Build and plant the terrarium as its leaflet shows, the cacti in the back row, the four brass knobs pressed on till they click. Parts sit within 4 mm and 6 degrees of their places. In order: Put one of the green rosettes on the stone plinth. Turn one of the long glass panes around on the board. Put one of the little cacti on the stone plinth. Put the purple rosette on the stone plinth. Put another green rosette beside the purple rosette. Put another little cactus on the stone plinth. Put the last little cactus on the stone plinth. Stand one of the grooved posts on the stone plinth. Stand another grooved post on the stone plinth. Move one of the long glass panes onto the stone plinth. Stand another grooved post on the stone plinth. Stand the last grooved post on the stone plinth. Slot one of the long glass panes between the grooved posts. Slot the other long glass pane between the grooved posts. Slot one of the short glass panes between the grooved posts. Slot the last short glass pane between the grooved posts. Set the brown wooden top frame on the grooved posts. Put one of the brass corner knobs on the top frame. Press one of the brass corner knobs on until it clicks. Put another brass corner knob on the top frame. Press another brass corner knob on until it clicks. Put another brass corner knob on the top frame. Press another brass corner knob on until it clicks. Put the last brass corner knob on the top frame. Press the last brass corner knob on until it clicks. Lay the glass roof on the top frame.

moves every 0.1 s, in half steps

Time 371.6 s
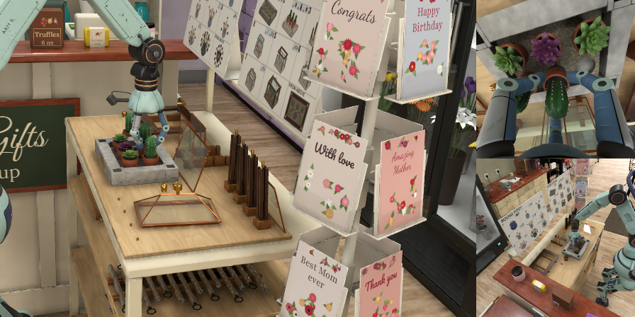C522 R448667685500600499539501592038t500474646i524514646m477513645e398545648

R499524501
R500514500
hold
Rm513489494
R500500500
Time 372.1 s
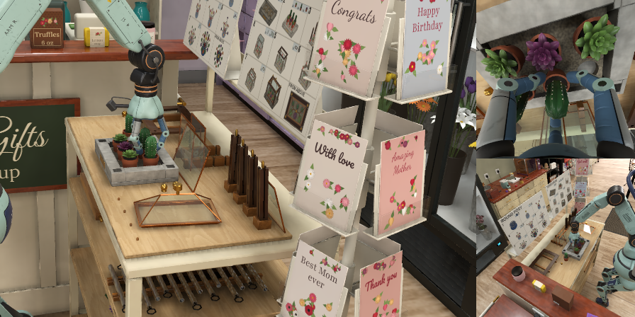C522 R448670685500600499539501592038t500474646i524514646m477513645e400546649

hold
hold
Rt500507498i492495497m507495497
Rt500501500i500499500m501500500
Rt500498500i502501500m498501500
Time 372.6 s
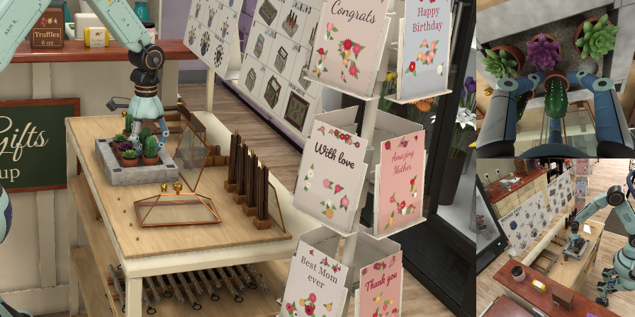C522 R448670685500600499539501592040t500473647i525514646m475514646e400546649

Rt500496500i504502500m497502500
Rt500493500i505503500m495503500
Rt500493500m495503500
Rt500496500m497502501
hold
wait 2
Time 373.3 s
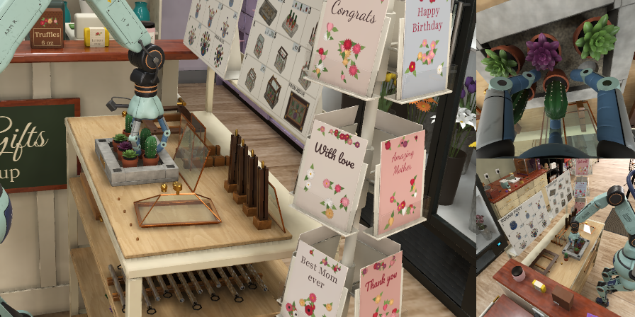C522 R448671685500600499539501592054t500465647i530517646m469517647e400546649

R500484500t500499500i501501500m500501500
R500464500
R500446500
R500438500
R500434500
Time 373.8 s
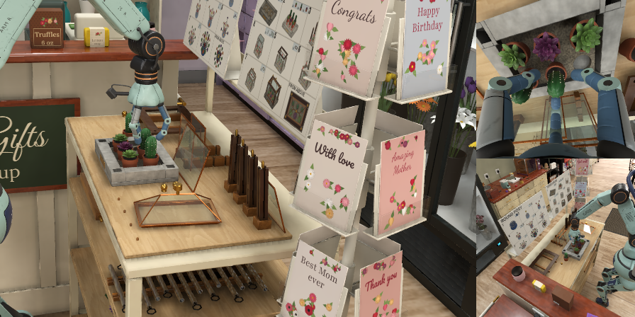C522 R448660685501600499539501592055t500464647i531518646m469518647e395542645

R498436506499502501500
R486446533499506501500
R474462563501508501500
R467476583501510501500
R463486587501512501500
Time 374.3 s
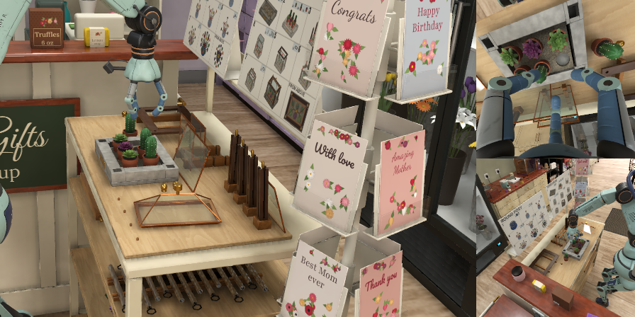C522 R444647696500600499544501590056t500464647i531518646m469518647e389540646

R462502589501512501500
R463518587503510500500
R465528581503510500500
R469532571503510500500
R478526552
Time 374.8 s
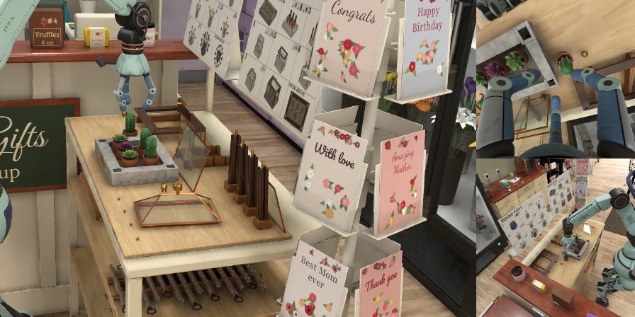C522 R434652718500600499553500585056t500464647i531518646m469518647e390545658

R486516533501504501500
R492508515
hold
hold
hold
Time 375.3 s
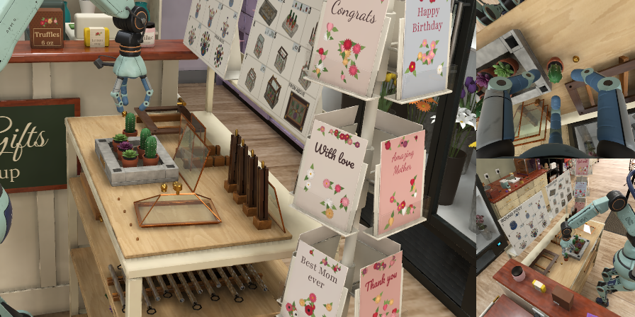C522 R432654723500600500555500584056t500464647i531518646m469518647e391547661

hold
R504514498
R505530497
R503548497
R501558499
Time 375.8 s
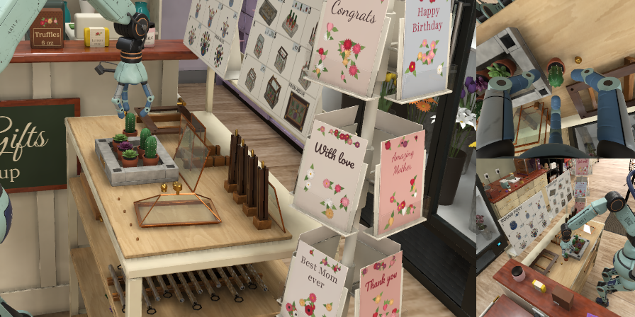C522 R433660722500600500555500584056t500464647i531518646m469518647e393549663

R501560499
R500554500
R500542500
R500528500
R499516499
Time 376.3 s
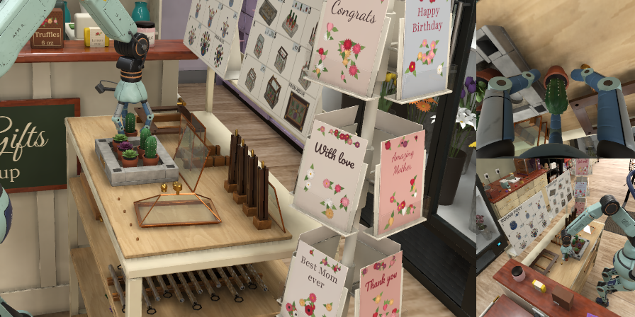C522 R433673722500600500555500584056t500464647i531518646m469518647e396554667

hold
hold
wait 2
Rt500505500i496498500m505497500
hold
Rt500505500i496498500
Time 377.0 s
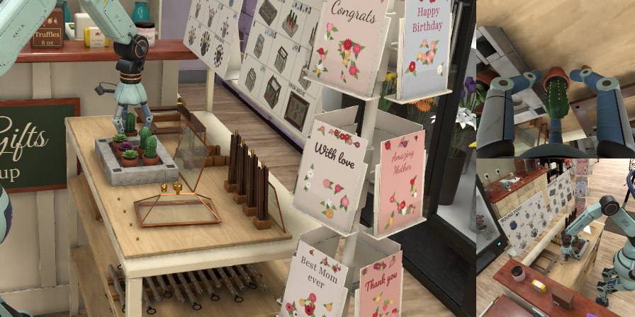C522 R433673722500600500555500584049t500468647i529517646m473516647e396554668

Rt500505500i496497500m505497500
Rt500505500i496497500m505497500
Rt500505500i496498500m505497500
Rt500505500i500501500m500500499
R500500500t500504498i494497498m507496497
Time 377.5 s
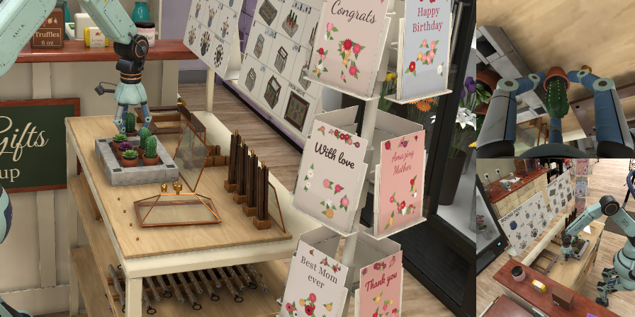C522 R433673722500600500555500584040t500474647i526515647m476514647e396554668

Rt500509496i487492495m514492494
Rt500512494i482489492m519489491
Rm517489492
hold
Rt500510496i485493494m514491494
